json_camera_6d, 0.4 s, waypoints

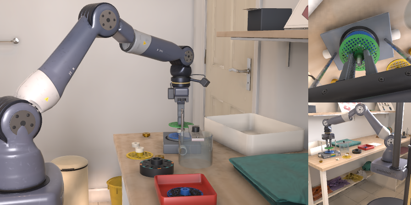R 93 63 1432, 1 99 16, -2 16 -99, 20. Camera 391, 0 -99 -16
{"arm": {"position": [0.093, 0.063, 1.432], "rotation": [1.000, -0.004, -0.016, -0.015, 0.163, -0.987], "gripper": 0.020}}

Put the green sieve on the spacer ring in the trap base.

{"arm": {"position": [0.093, 0.076, 1.435], "rotation": [1.000, -0.004, -0.016, -0.015, 0.164, -0.986], "gripper": 0.011}}
